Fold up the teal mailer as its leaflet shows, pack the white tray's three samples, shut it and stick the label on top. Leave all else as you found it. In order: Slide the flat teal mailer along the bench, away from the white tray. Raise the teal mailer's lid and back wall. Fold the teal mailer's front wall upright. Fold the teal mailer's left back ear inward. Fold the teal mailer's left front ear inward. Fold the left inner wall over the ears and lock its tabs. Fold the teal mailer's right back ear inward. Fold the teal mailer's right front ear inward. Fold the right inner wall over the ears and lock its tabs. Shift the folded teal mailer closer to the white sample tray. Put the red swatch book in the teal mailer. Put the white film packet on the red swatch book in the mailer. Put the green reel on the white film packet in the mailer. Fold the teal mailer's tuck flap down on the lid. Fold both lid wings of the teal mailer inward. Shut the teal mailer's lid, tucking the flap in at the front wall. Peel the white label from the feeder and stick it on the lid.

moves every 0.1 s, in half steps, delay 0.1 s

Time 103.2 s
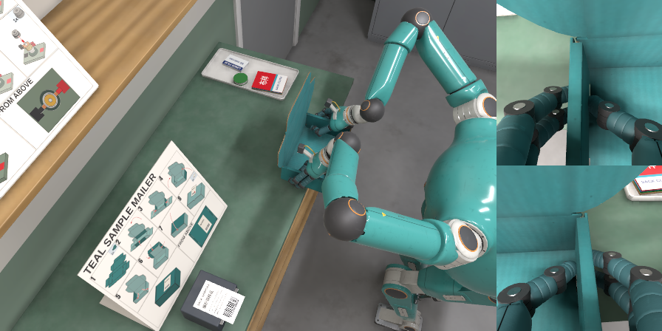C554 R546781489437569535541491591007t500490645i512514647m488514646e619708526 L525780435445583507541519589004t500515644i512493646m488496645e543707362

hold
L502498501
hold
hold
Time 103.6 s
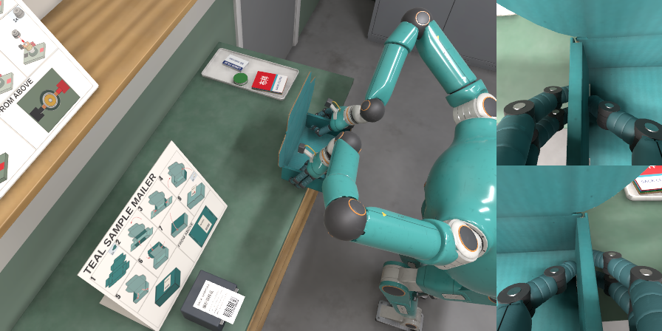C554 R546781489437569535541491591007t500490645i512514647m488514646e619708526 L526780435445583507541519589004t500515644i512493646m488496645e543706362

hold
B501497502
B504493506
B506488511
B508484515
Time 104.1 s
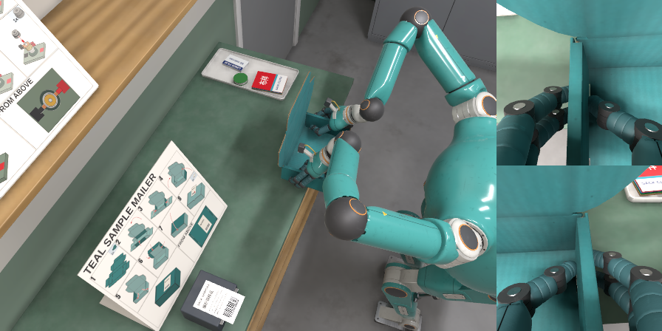C554 R545781490437569535540491591007t500490645i512514647m488514646e618708527 L525780436445583507540519590004t500515644i512493646m488496645e543706363

B510480518
B513476521
B515472525
B516470527
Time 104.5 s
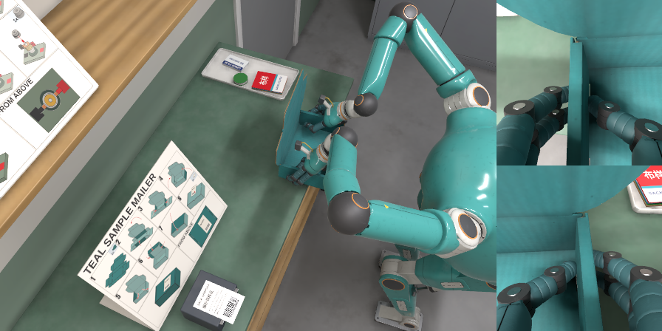C554 R540781493435569531535491593007t500490645i512514647m488514646e611708534 L523780438445583503535519592004t500515644i512493646m488496645e545706366

B517467530
B519465531
B520464533
R499500502 B520463534
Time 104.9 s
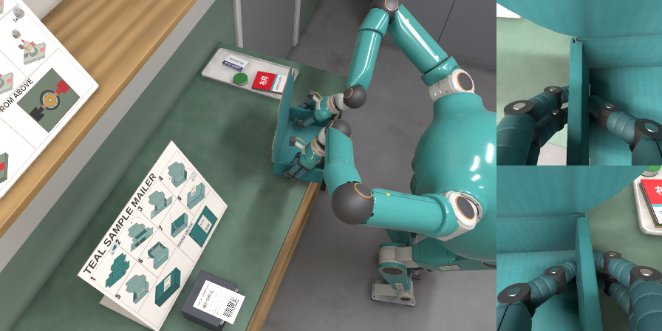C554 R531781499432569525527491596007t500490645i512514647m488514646e599708545 L520780442445583498526519595004t500515644i512493646m488496645e548706372

B520463534
L501500498 B520462534
B520463534
B520464533
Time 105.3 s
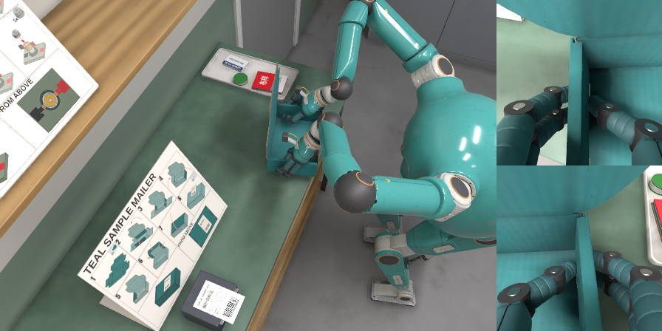C554 R521781503430569518517491598007t500490645i512514647m488514646e584708556 L515780446445583493516519597004t500515644i512493646m488496645e550706379

B519465531
Lt500477489m500517491 B517468529
B515471527
B514474524
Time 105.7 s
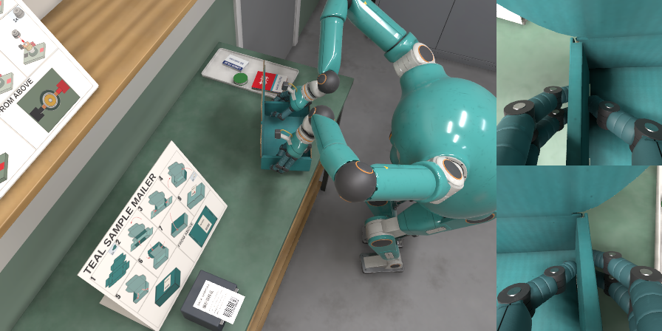C554 R511781507429569512508491599007t500490645i512514647m488514646e568708565 L511780449446583488507519598004t500515644i512493646m488496645e552706385

B512477520
B510481517
B508485514
B506489510
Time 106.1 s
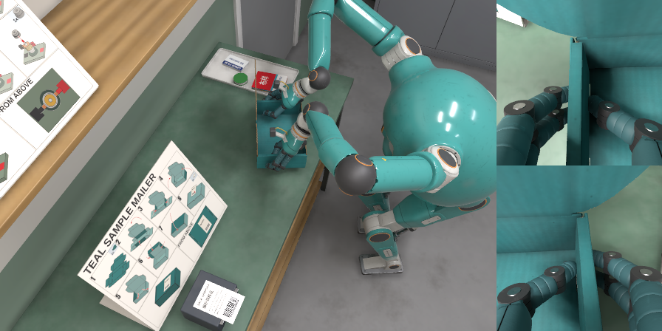C554 R504781508428569507501491600007t500490645i512514647m488514646e556708571 L507780450447583484501519598004t500515644i512493646m488496645e553706390

B503493506
hold
hold
hold
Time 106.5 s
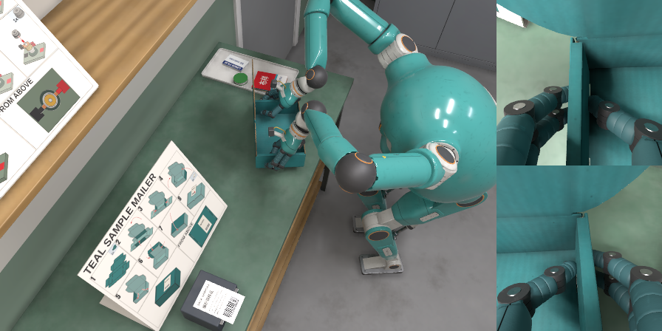C554 R503781509428569506500491600007t500490645i512514647m488514646e554708572 L507780451447583484500519598004t500515644i512493646m488496645e553706391

hold
hold
R498518499 L500518500
R498536499 L499536497
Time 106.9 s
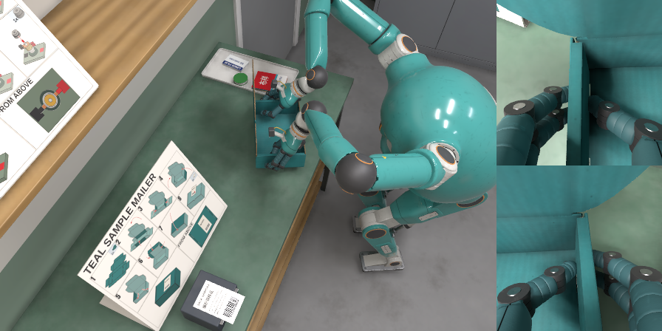C554 R503782508428569506500491600007t500490645i512514647m488514646e554709572 L507781451447583484500519598004t500515644i512493646m488496645e553707391

R496538498 L497538497
R497530501 L498530499
R499522502 L500522500
R502518501 L501516498
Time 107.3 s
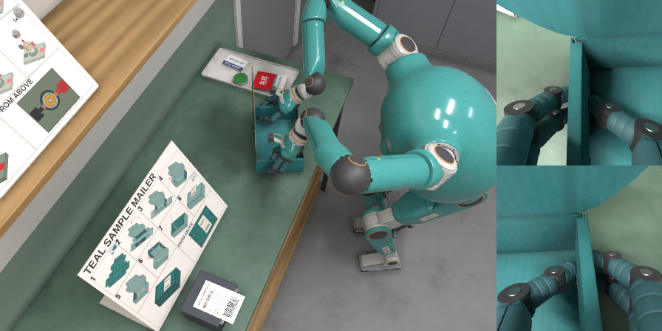C554 R502788508428569506500491600007t500490645i512514647m488514646e551712571 L507788450447583484500519598004t500515644i512493646m488496645e551710392

L499508497
hold
Rt500503499
Rt500504498m500499499
Rt500503499m500499500 Lt500482492i500515493m500513493
Rt500501500i500499500 Lt500494498i500505498m500505498
Rt500499500i500501500m500501500 Lt500501500i500499500m500499500
Rt500498500i500502500m500503500 Lt500502500i500498500m500498500
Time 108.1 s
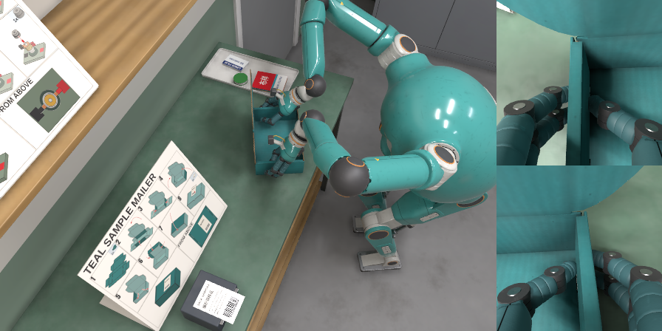C554 R503790508428569506500491600007t500490645i512514647m488514646e550713570 L507789450447583484500519598006t500517645i512493646m488495645e550711392

Rt500496500i500504500m500505500 Lt500503500i500497500m500497500
Rt500496500i500505500m500506500 Lt500503500i500496500m500496500
R498500499t500485500i500511499m500512500 Lt500513500i500484500m500482501
Rt500478501i500518500m500519501 Lt500522500i500477500m500474501
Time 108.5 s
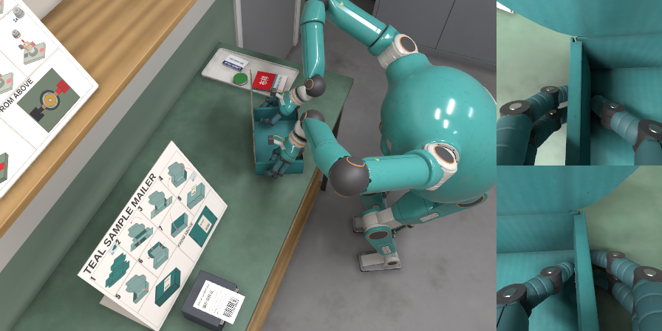C554 R502790508428569506500491600019t500483645i512519647m488521646e550714570 L507789450447583484500519598017t500522645i512487646m488490645e550711392

Rt500473501i500524500m500525501 Lt500520500i500475500m500475501
Rt500472500i500527500m500528500 Lm500481500
Rt500473500i500528500m500529500 Lt500509500m500490500
Rt500473499i500528499m500527499 L501504503500500500500t500507500i500496500
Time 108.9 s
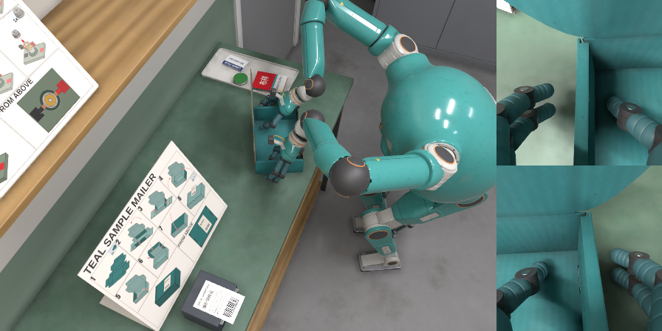C554 R502790508428569506500491600073t500455646i512544647m488546647e550714570 L507789450447583484500519598056t500538645i512465646m488465646e550711392

Rt500479500i500523499m500519500 Lt500507501
Ri500515499m500512499
Rt500493500 L500504500t500506501
Rt500494500
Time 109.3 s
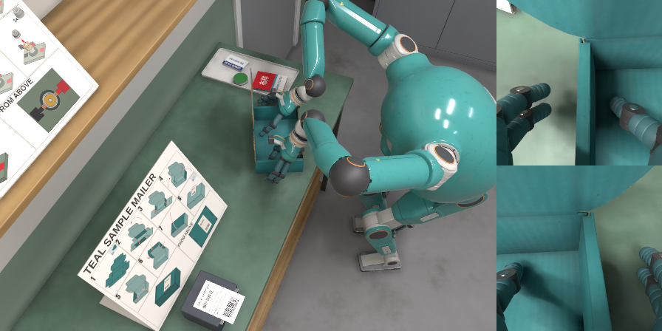C554 R502790508428569506500491600124t500430646i512572647m488571647e550714570 L507789450447583484500519598062t500542645i512462646m488463646e550711392

Rt500496499
Rt500499500m500501500 Lt500504501
hold
hold
R500496500 L500502500t500503500
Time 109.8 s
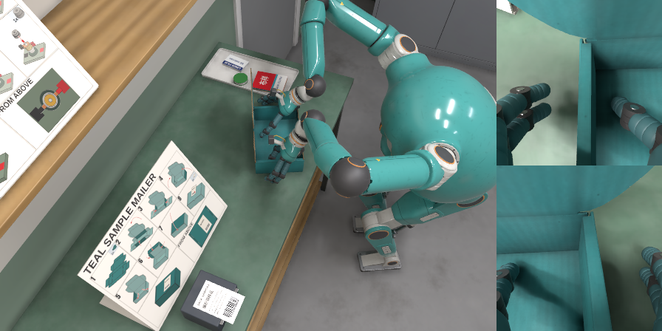C554 R502790508428569506500491600126t500427646i512572647m488572646e550714570 L507789450447583484500519598063t500542646i512462646m488463646e550711392

R500472500 L500478500
R502446501e524466510 L502448501t500502500e519472497
R515426500e531460513 L514424502t500497500e523472488
R528418501e530476528 L528414501t500495500e523482477
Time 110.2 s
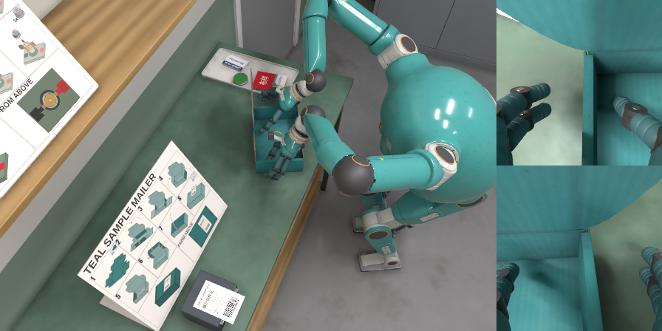C554 R504780508428569506500491600126t500427646i512572647m488572646e555708572 L508779450447583484500519598065t500544646i512462646m488463646e553707390

R534418508500500496500e527496540 L534416492504500500500e523498462
R537422520498500488500e529504549 L532418481515500500500e532510440
R540448554497502471500e544512571 L521432450536500498500e559534390
R541478587497500451500 L511450422555500497500
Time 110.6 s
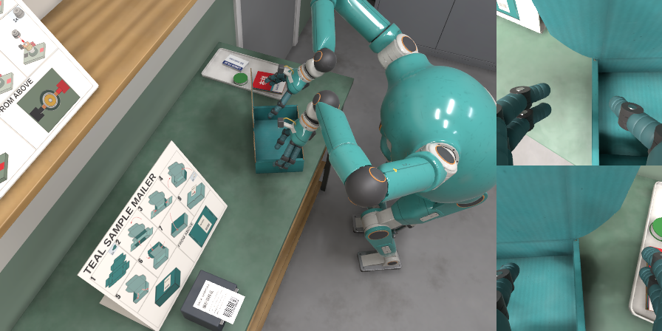C554 R511766511432574505500492600126t500427646i512572647m488572646e559708579 L514763448447584491501511599061t500540646i512462646m488463646e558707383

R536496604497486445500 L505464406565500495500
R528502609499470450500 L503468406569500497500
R510504604502450464500 L500470407569500497500
R497506594501432477500 L501472411564500497500
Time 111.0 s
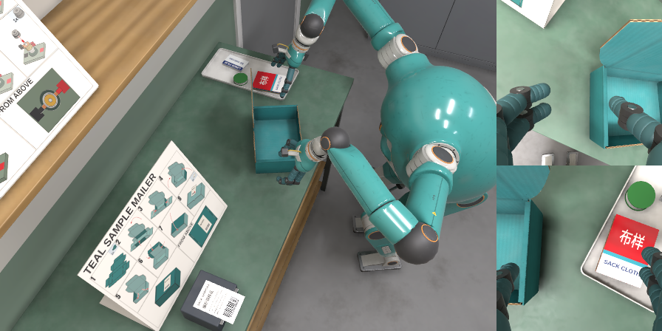C554 R518765536466594496477496597126t500427646i512572647m488572646e578716602 L515755427450579537500458591061t500540646i512462646m488463646e591723349

R490506580501426487500 L500482444539500499500
R485504572502424494500 L500494480514500502500
R482504568502422496500 L498500499
R481504566501422498500
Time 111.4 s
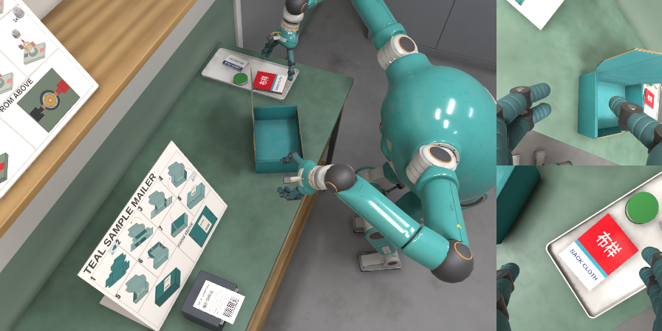C554 R516766550477596482435499576126t500427646i512572647m488572646e585721608 L515752420450570550500442581061t500540646i512462646m488463646e601726345

R482504564501422498500e501506503
R483504560501428498500e491500496
R489502537500454500500e491500496
R496502514e496500498
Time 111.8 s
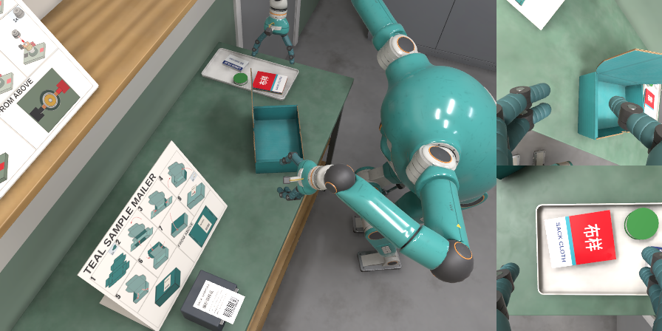C554 R512766563491596473406501533126t500427646i512572647m488572646e586723609 L515752420450570550500442581061t500540646i512462646m488463646e601726345

hold
R500500500502500501500
hold
hold
R494534484518500494500t500502501i500498501m500498501
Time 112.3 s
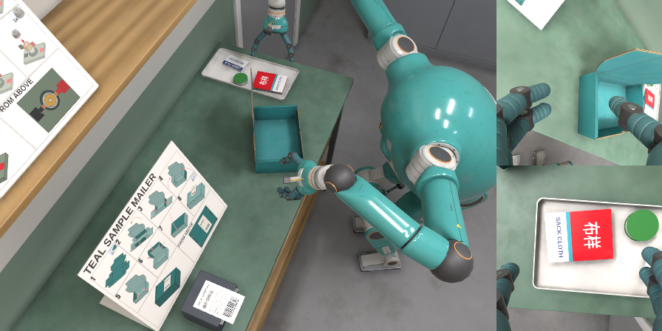C554 R512767563492596473404500529126t500427646i512572647m488572646e585723608 L515752420450571550500442582061t500540646i512462646m488463646e601726345

R487568469535498489500t500509502i500493502m500493502
R484578465537498490500t500503501i500497501m500497501
R488570473530500491500t500509502i500492502m500492502
R495560487518500494500t500496498i500503499m500503499e464500476
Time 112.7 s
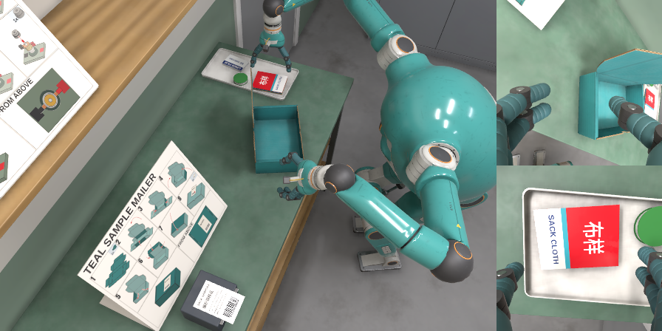C554 R510778559498600492404500528118t500433647i512568648m488568648e576723603 L515752420450571550500442582061t500540646i512462646m488463646e601726345

R498546495t500503500i500498500m500498500
R498532499t500494498i500504498m500504498
R500524500500500500500
R500520500
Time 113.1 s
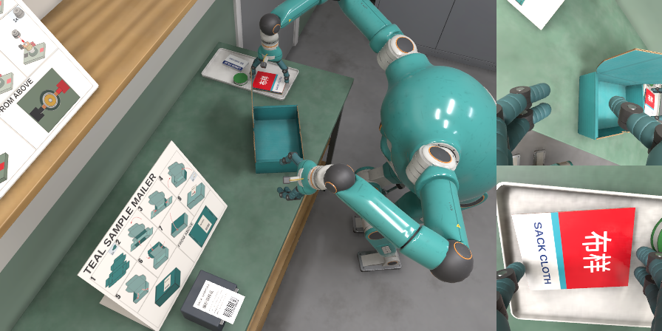C554 R510788557500600500404500528117t500433647i512567648m488567648e571724601 L515752420450571550500442582061t500540646i512462646m488463646e601726345

R500518500t500499499
R500510500
hold
hold
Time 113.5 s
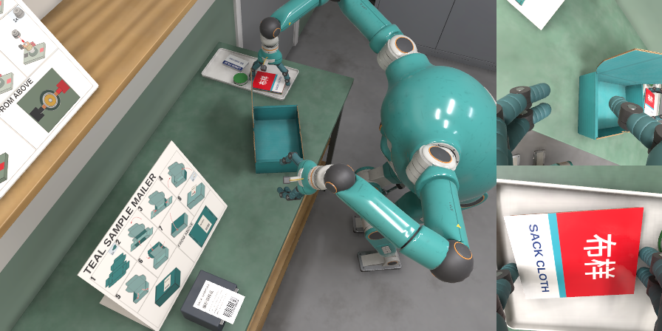C554 R510791557500600500404500528124t500428645i512570646m488570646e571725601 L515752420450571550500442582061t500540646i512462646m488463646e601726345

Rt500506500i500495500m500495500
Rm500494500
Rt500507500i500494500
Rt500506501i500493501m500493501
Ri500493501m500492501
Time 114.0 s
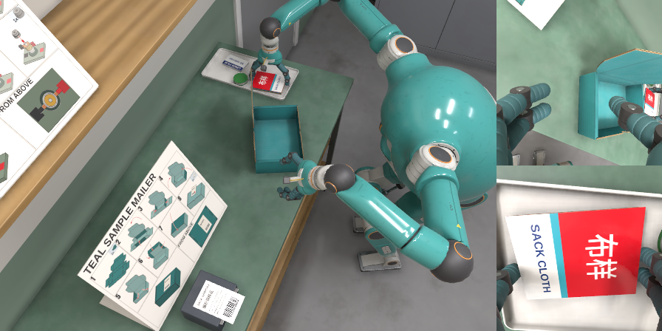C554 R509791557500600500404500528117t500432644i512566646m488566646e571725601 L515752420450571550500442582061t500540646i512462646m488463646e601726345

Rt500501501i500497501m500497501
Rt500505503i500495502m500495502
R502504501t500509503i500492502m500493502
Rt500511503i500491502m500491502
Ri500491502
Rm500490502
Ri500491502
hold
R502504501
R502492501
R502476501
R500446500
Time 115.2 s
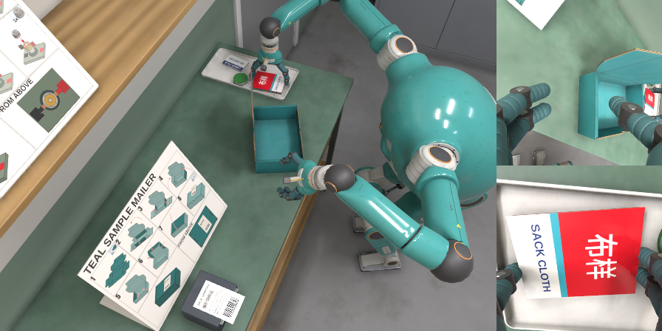C554 R510791557500600500404500528115t500433646i512565646m488565646e571725601 L515752420450571550500442582061t500540646i512462646m488463646e601726345

R501420498
R505406493500508500500
R511408485500518500500
R523430466500538500500e503470488
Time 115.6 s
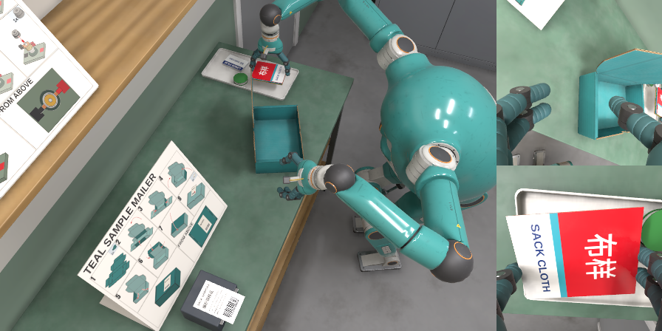C554 R510776557500600500405500530115t500432646i512565647m488565646e572721600 L515752420450571550500442582061t500540646i512462646m488463646e601726345

R534458449501558498500e503472488
R544480438501572498500e498478488
R545492430500578500500e495482487
R540498421498576499500e488478477
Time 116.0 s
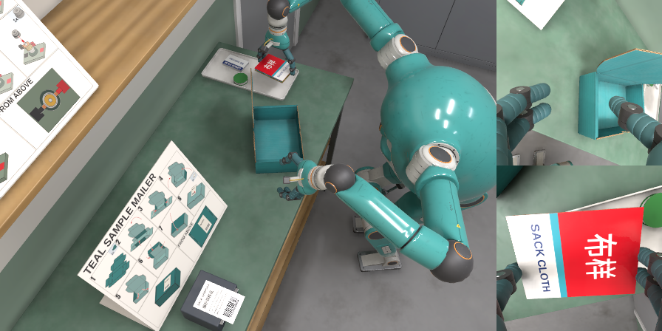C554 R517765547500600500423500564115t500432646i512565647m488565646e572716598 L515752420450571550500442582061t500540646i512462646m488463646e601726345

R536502411499574497500
R521502405501560498500
R507504401500544500500
R495506404498530499500e456478436
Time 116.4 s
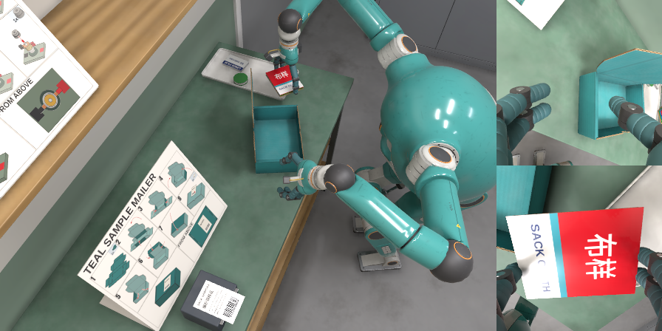C554 R524765529500600501465499594115t500432646i512565647m488565646e567711590 L515752420450571550500442582061t500540646i512462646m488463646e601726345

R489506404498522499500e456478429
R486504405498518499500e458484426
R485506407500516500500e461488423
R485506407500516500500e464492420
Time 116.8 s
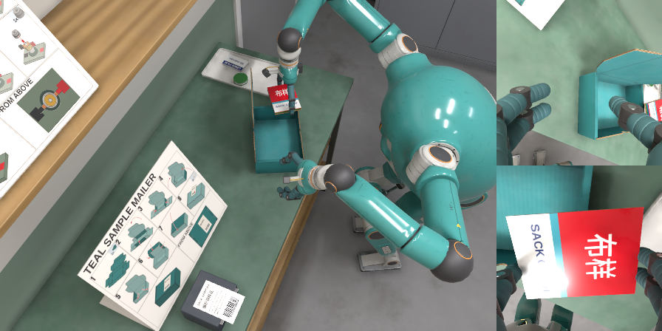C554 R522766508501600500483500599115t500432646i512565647m488565646e557706575 L515752420450571550500442582061t500540646i512462646m488463646e601726345

R488504406499516502500e470492418
R486506405497516501500e473496415
R487504412498514499500
R493504445500510500500
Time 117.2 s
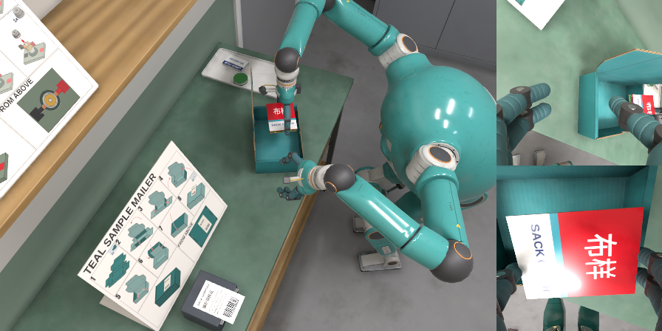C554 R519768488500600500495500600115t500432646i512565647m488565646e550705557 L515752420450571550500442582061t500540646i512462646m488463646e601726345

R498502480
hold
hold
R499528502
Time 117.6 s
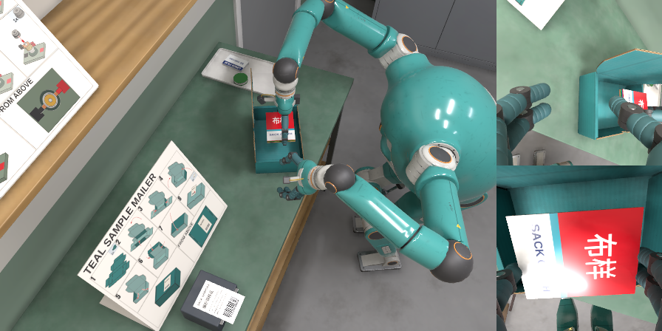C554 R518768481500600500499500600115t500432646i512565647m488565646e548705550 L515752420450571550500442582061t500540646i512462646m488463646e601726345

R497556501
R497570501
R500570500
R500564500
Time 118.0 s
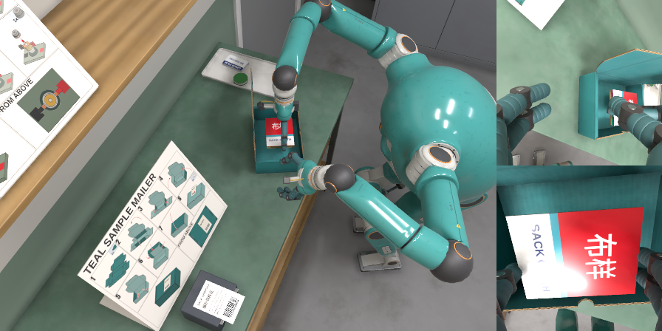C554 R518778481500600500499500600115t500432646i512565647m488565646e546709550 L515752420450571550500442582061t500540646i512462646m488463646e601726345

R500554500499498502500e490518498
R499542502e494510498
R500526500
R500514500
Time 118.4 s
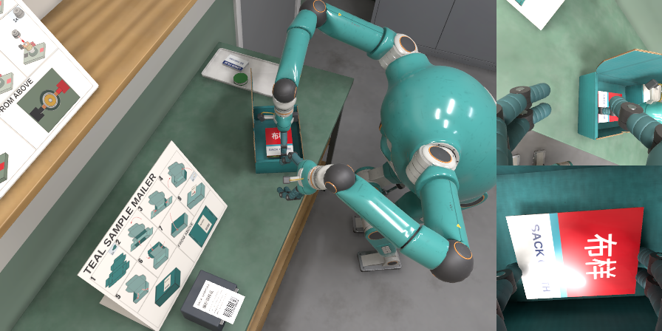C554 R518790481500600500498500600115t500432646i512565647m488565646e544713550 L515752420450571550500442582061t500540646i512462646m488463646e601726345

hold
hold
Rt500507502i500493502m500493502
Rt500502501i500498501m500498501
Rt500499500i500501500m500501500
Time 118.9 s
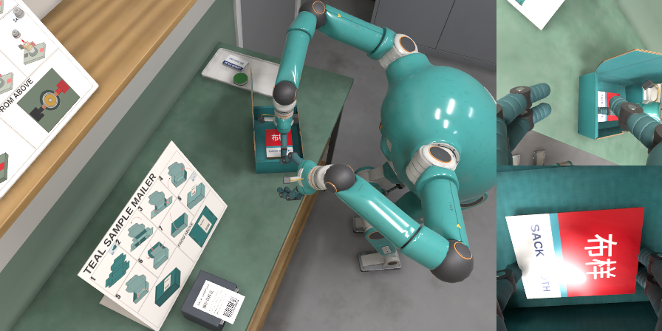C554 R518791481499600500498500600116t500432646i512565647m488565646e544714549 L515752420450571550500442582061t500540646i512462646m488463646e601726345

Rt500498500i500502500m500502500
Rt500497500i500503500m500503500
Rt500496500i500505500m500504500
Rm500504500
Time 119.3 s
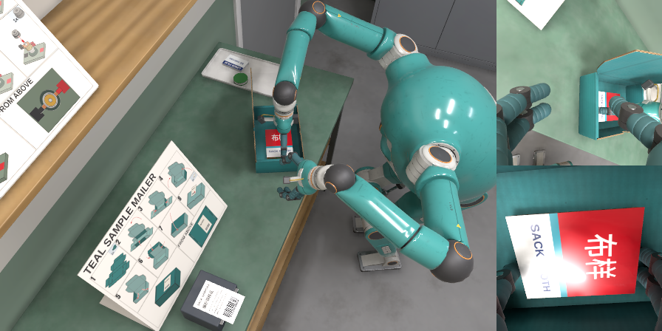C554 R518791481499600500498500600122t500429645i512568646m488568646e543714549 L515752420450571550500442582061t500540646i512462646m488463646e601726345

Rt500499500i500504500
hold
Rm500501500
R500498500
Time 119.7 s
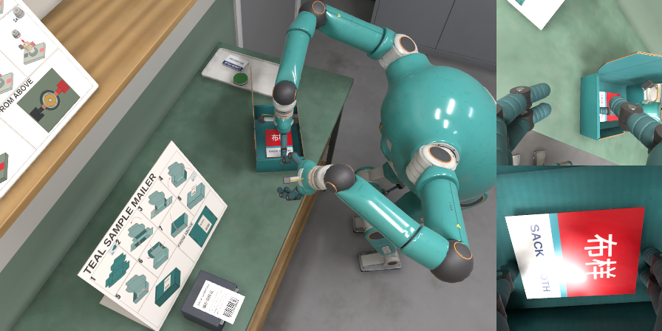C554 R518791481500600500498500600126t500427645i512572647m488572646e543714550 L515752420450571550500442582061t500540646i512462646m488463646e601726345

R500478500
R500454500
R502428501i500499500
R505412504
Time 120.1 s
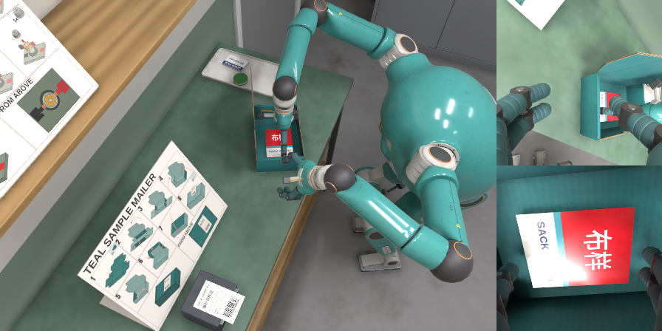C554 R518785481500600500498500600126t500427645i512573646m488572646e544712550 L515752420450571550500442582061t500540646i512462646m488463646e601726345

R507410520m500499500
R506422542501500498500
R506452578e531480565
R507480607t500501500e537492592
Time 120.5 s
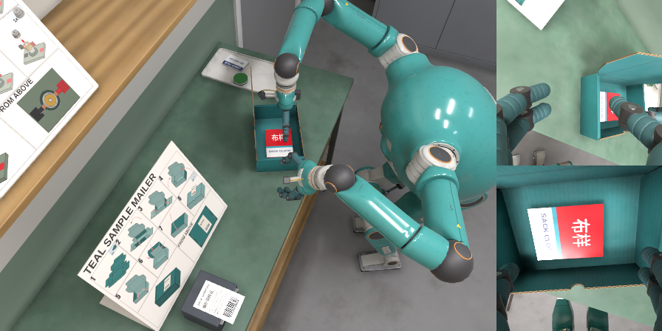C554 R519767490500600500498500600126t500427645i512571647m488571646e551705559 L515752420450570550500442581061t500540646i512462646m488463646e601726345

R506494620e541504602
R506498624e547512600
R507498622e549518595
R505498622e553522590
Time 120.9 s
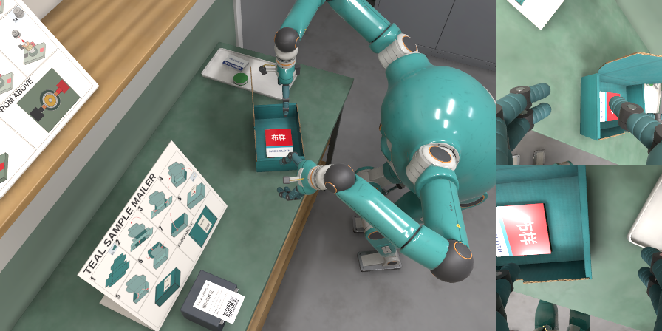C554 R521766513500600500498500600126t500428645i512571647m488571646e558706575 L515752420450571550500442582061t500540646i512462646m488463646e601726345

R500498619499496502500e555524580
R491500620499490502500e555528571
R471498614498476506500e549530560
R450500609496464509500e534528543
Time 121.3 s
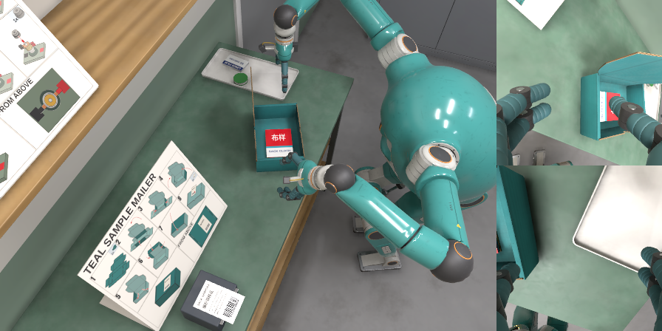C554 R518765542498600498489502599126t500428645i512571647m488571646e572713596 L515752420450571550500442582061t500540646i512462646m488463646e601726345

R433502602495454513500
R427504595494448515500
R424504594494446515500
R421506595494446515500
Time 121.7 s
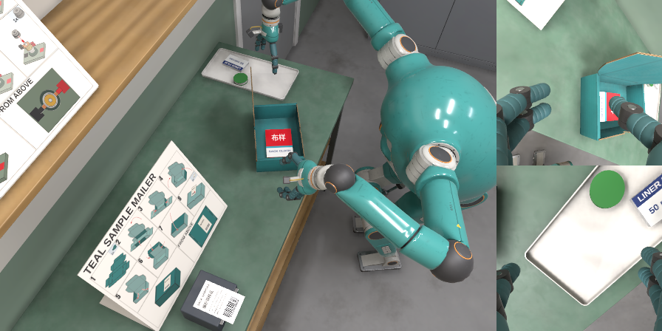C554 R505765560492599492459504591126t500428645i512571647m488571646e575717601 L515752420450571550500442582061t500540646i512462646m488463646e601726345

R422504593493446517500
R425504590493446517500
R433504580494452515500
R439504572495458513500e451512466
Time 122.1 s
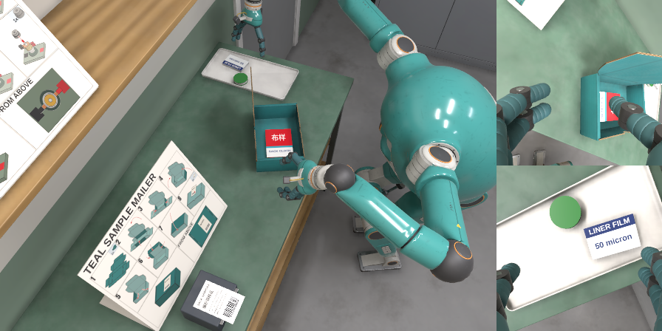C554 R489766580487597481427503568126t500428645i512571647m488571646e571722600 L515752420450571550500442582061t500540646i512462646m488463646e601726345

R449502559497466512500
R471500533500480506500
R490500513501492503500
hold
